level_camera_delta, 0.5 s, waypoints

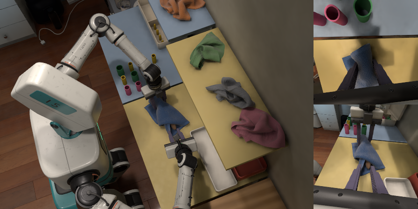R -43 1436 611, -20 63 75, 97 0 26, 30. L -114 1495 793, 4 100 -8, 89 0 46, 46. Base. Camera 1515, -8 88 47, 100 9 0

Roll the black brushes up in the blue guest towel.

R469494486498509499500 L500501500500500500499 B500500500
